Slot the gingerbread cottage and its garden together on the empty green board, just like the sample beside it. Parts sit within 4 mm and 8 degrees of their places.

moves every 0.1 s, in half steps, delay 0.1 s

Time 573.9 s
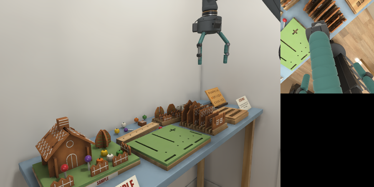C511 R580513467500600500573500568128e601440412

hold
B505500500
B518500500
B534500499
B546500499
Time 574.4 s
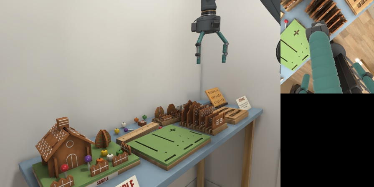C511 R579513468500600500573500568128e599440414

B552500499
B549500499
B539500499
B524500500
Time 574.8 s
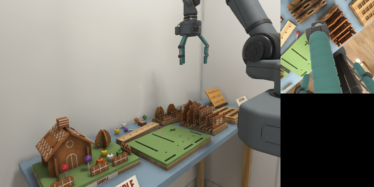C511 R562514486500600500573500568128e585440429

hold
hold
hold
hold
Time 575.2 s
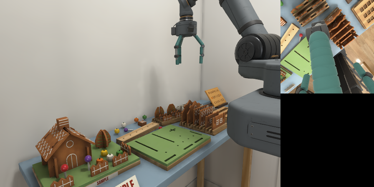C511 R561513488500600500573500568128e581440434

hold
hold
hold
hold
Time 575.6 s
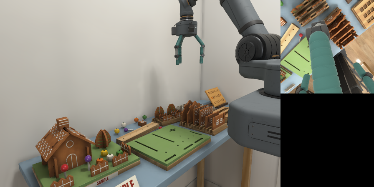C511 R560513489500600500573500568128e581440433

hold
hold
R479518498503508500460
R458536494504516499460
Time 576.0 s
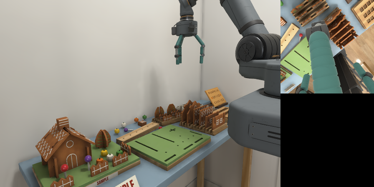C511 R560514489500600500574500567128e581440433

R434554489506524500460
R418566487507528499460
R413572487508532500460
R413572487508532500460
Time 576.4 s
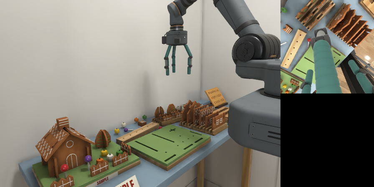C511 R546526486502600504585496553101e574441432

R413572487508532500460
R414572489510532499460
R414572489510532499460
R414572489510530502460
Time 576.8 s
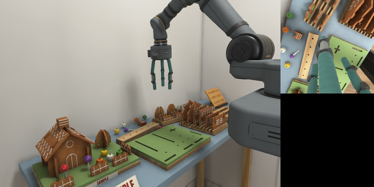C511 R527542484504599510595493530065e559445433

R413572487510530502500
R413572487508532500500
R413572487508532500500
R412572490510532502500
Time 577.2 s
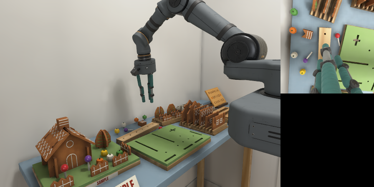C511 R509557481508599514599491506030e542454434

R412572490511532500500
R414572489510532499500
R415572487508530500500
R420570489510528502500
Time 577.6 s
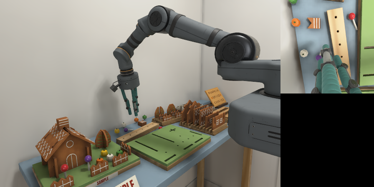C511 R490573478513598518598491482029e524470433

R436558495508524500500
R456544498506516500500
R479524501504508501500
hold
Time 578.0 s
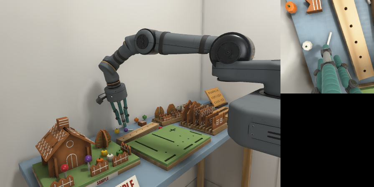C511 R479584476516597519594491467029e511489430

R500498503
hold
R499502501
R503508503
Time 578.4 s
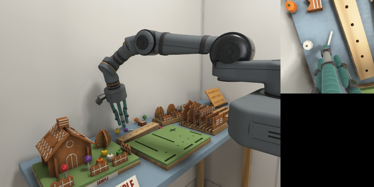C511 R478584477515597520594492466029e511490429

R507514504501502501500
R508522506
R506528506500500500500
R504532507
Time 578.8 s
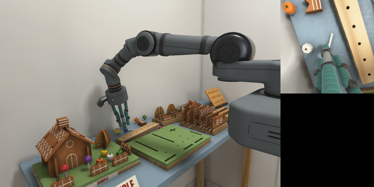C511 R480588478515597521594493466029e511491430

R503530506
R504518504
hold
hold
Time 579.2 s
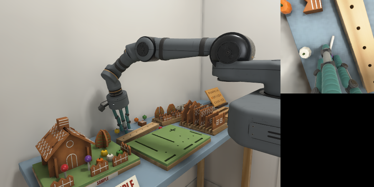C511 R480593479515597521594492466030e511496431

R499500499500500500485
hold
hold
hold
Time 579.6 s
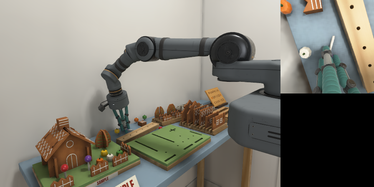C511 R480593479515597521594492466022e511496431

hold
hold
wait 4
R506476497500500503500
R511452492498498507500
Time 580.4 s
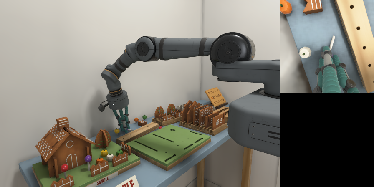C511 R480593479515597521594492466020e511496431

R526436478491494517500e559396512
R542434462485492525500e592384514
R553438454483492531500
R555448450480492531500
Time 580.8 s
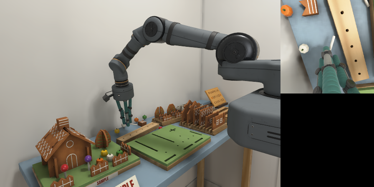C511 R484583475506598519595500469021e523475433

R553452449480490531500
R552454450481490532500
R554458453480490534500
R554464453480490534500
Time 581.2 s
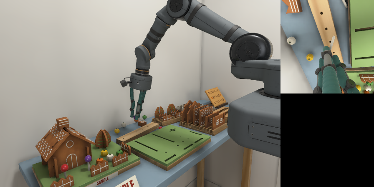C511 R496570464479598505594521475021e545457433

R552472453481490535500
R550480451482490534500
R550486451481488535500
R550492451481488535500
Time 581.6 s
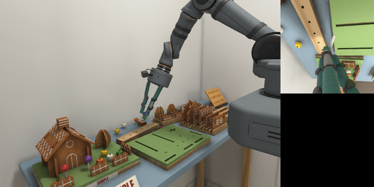C511 R508564453457590492589540477020e568453432

R549500453481488535500
R549508453481490535500
R549516453482490536500
R550522451482490536500
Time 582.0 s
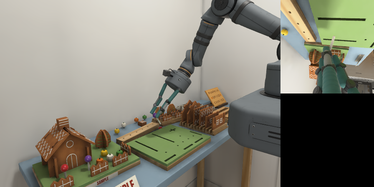C511 R519564443438575477578558477020e585459433

R552526453484490535500
R552528456484490535500e543580550
R550530457482490534500e537582559
R546530458483490531500e534590556
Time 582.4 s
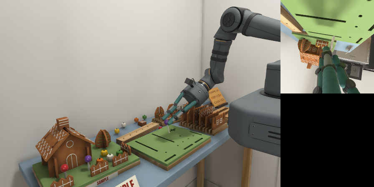C511 R530569433423554465563573474020e596474440

R537532467487492524500
R527532476491494517500
R514522486
R506510494
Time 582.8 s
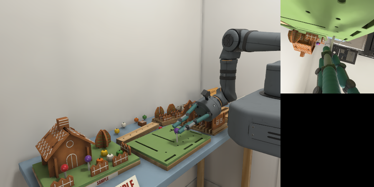C511 R538576425417535456550581470020e603491449

R500502500501500499500
R500500500
hold
R500500500501500501500
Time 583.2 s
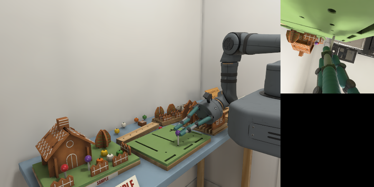C511 R539577425417534456550581470020e603493449

R497502500503500503500
R497502500504500504500e497504506
R499502499504500504500e496500510
R500506500e497506511
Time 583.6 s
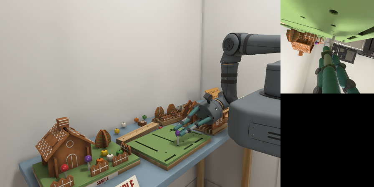C511 R539577425416534457548583471020e603493450

R500512500e498510507
R500514500
R500518500
hold
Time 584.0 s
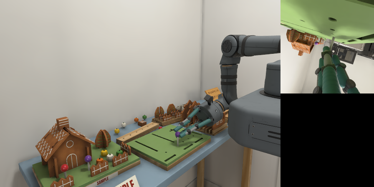C511 R539579425416533457547584472020e602495451

R500504500
hold
R500502500501500499500
R500502500501500499510
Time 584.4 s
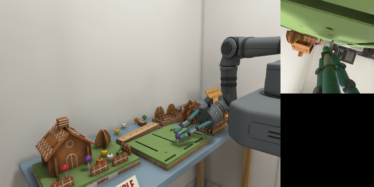C511 R539580425416533457547584472020e602497452

hold
hold
hold
hold
hold
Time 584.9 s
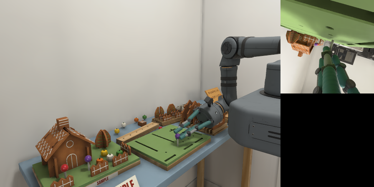C511 R539580424416533457547584472020e602497451

hold
hold
hold
hold
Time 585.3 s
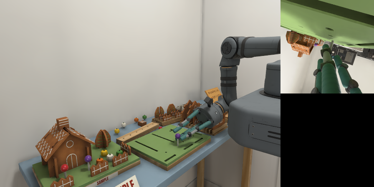C511 R539580425416533457547584473030e602497451

hold
R520492512
R532486527501500499509
R519486554507502496500
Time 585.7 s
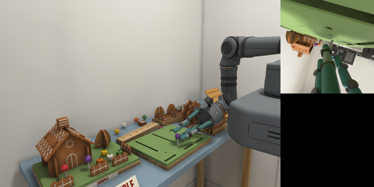C511 R540580425416534457547584473030e604496452

R489494575511502492500
R463500589514504489500
R450502595516504488500
R448502595517504486500
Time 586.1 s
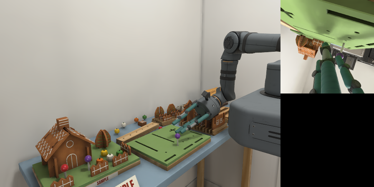C511 R539578440417541461551583478039e605491454

R446504594517506486500
R445504595519506488500
R446504594519506488500e462498506
R446504594519506488500
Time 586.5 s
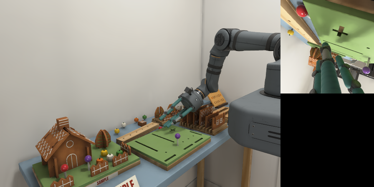C511 R530579458420551468558580485039e596488457

R448504595520506486500
R446506597520508486500
R443506597519508488500
R445504595517506486500
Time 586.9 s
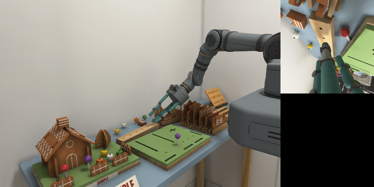C511 R517580480426564479566575494039e586489459

R448504595517506486500
R446504594519506488500
R451506587519506488500
R458508571516506490500
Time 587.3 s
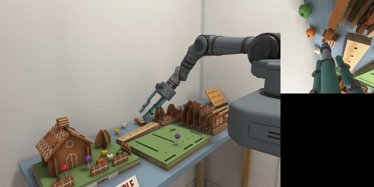C511 R507580498431571487572570500039e575494463

R468510550511504495500
R483508525507502496500
hold
hold
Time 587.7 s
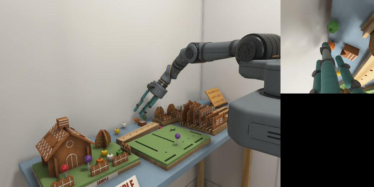C511 R499582511436576496576565504039e567500464

hold
R494508500
R490514498
R484520498
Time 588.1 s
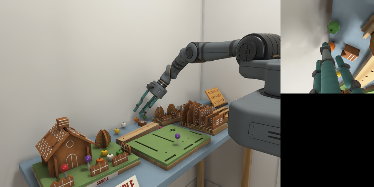C511 R499582511436576497576564504039e566501464

R479524498
R479526498
R480524500
R487514501
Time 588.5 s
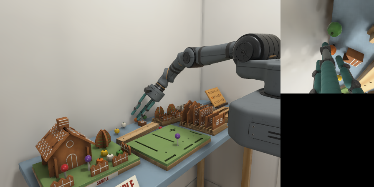C511 R495586511436577497576564504039e563506464

hold
hold
R503500500500500500488
hold
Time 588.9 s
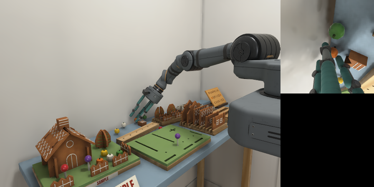C511 R493589511436577497576564504039e562509463

hold
hold
hold
hold
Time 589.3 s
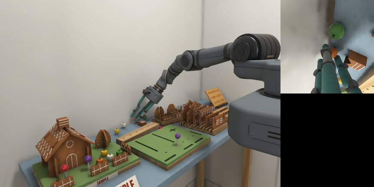C511 R493589511436577497576564504031e562509463

hold
R500500500500500500506
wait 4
R504478493
R510456482
R529444458500498500500
R543450433499494501500e550410477
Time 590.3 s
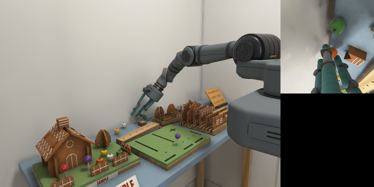C511 R493586510436576497576564504030e563501463

R552460416499494501500e557420464
R557468409497492500500
R557476409497492500500
R555478410497492500500
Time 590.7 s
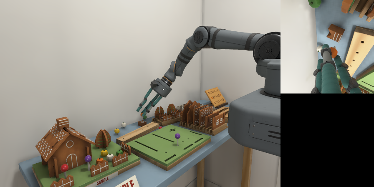C511 R503576496435576496576565507030e574483456

R554484409497492500500
R557488409497492500500
R557496409497492500500
R557500409497492500500
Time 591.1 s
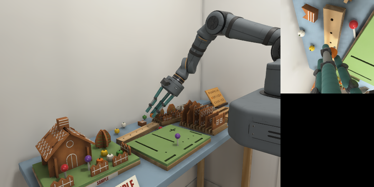C511 R515572477436576493576565510030e584472445

R557506409497492500500
R555512408499492501500
R554516409499492501500e525488465
R554520412497494500500e522486476
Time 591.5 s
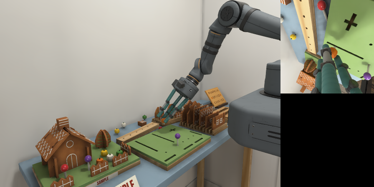C511 R528573455436576490575565513030e593467435

R552522416497494500500e514490486
R549524422499494499500e509496494
R538526438499494499500e501504501
R523528461e496514510
